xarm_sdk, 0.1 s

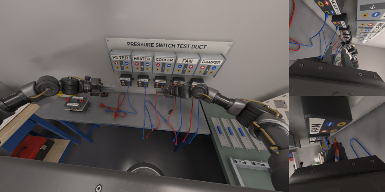R 645 -44 1009, 45 73 -52, 0 -58 -82, 12. L 533 245 1115, 43 -80 -42, 0 -47 88, 28. Base. Head 6 49. Camera 128 8 1532, 66 7 -75, 10 -100 0
right.set_servo_cartesian([645.2, -43.9, 1009.0, -122.2, -14.8, -22.1])
right.set_gripper_position(91)
left.set_servo_cartesian([533.4, 245.3, 1115.3, 115.5, -11.4, 22.7])
left.set_gripper_position(218)
base.move(0.0, 0.0, 0.0)
head.move(5.7, 48.7)

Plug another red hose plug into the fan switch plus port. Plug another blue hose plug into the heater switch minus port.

right.set_servo_cartesian([659.7, -43.6, 1009.0, -122.8, -13.7, -20.5])
right.set_gripper_position(0)
left.set_servo_cartesian([533.7, 245.4, 1115.1, 115.5, -11.4, 22.7])
base.move(-0.2, 0.0, 0.0)
